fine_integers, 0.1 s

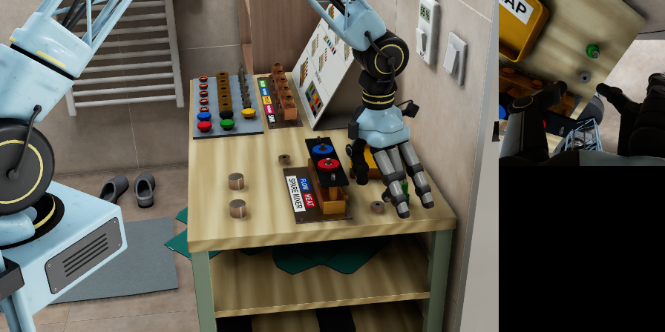R 669 -306 61, 1 0 -100, -43 -90 -1, 54, tips 0 -39 176, 30 118 163, 0 37 178, -30 119 162. Camera -374 -780 724, 70 53 -47, 58 -82 -6
66934,-30642,6112,-30592,6925,-155,5354,0,-3945,17564,3034,11752,16304,0,3739,17778,-3034,11895,16163

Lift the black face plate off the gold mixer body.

67197,-28083,10641,-31264,3240,-97,5257,0,-3882,17565,3034,12383,15790,0,3692,17779,-3034,12384,15721
